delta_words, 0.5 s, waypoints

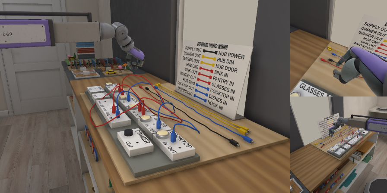R -60 214 1186, -21 91 35, 93 7 37, 0, tips 16 34 121, 16 62 122, 6 36 86, -9 31 77, -18 32 69. Base. Camera 1212, 0 30 95, 100 1 0

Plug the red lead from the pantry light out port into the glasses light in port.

R right 31 down 73 away 97 tipaway 8 cw 1 tipleft 5 open 6t499496501i499503500m500501501r500500500l500500502
